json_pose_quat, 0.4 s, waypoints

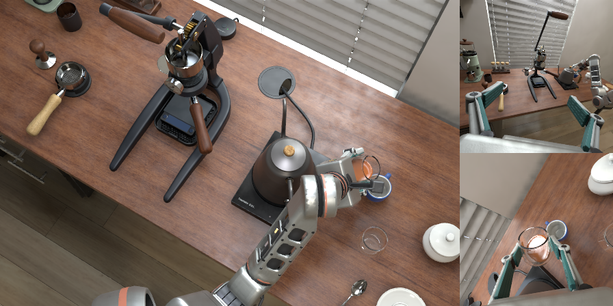R 367 -801 114, 36 -59 -72, -91 -4 -42, 65. L 480 19 338, 41 -86 -30, -91 -40 -7, 144. Camera -24 -424 1349, 38 -7 -92, -24 -97 -2
{"right": {"position": [0.367, -0.801, 0.114], "rotation": [0.071, 0.621, -0.690, 0.365], "gripper": 0.065}, "left": {"position": [0.480, 0.019, 0.338], "rotation": [0.299, 0.665, -0.456, 0.510], "gripper": 0.144}}

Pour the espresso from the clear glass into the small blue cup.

{"right": {"position": [0.361, -0.816, 0.102], "rotation": [-0.045, 0.568, -0.750, 0.336], "gripper": 0.059}}
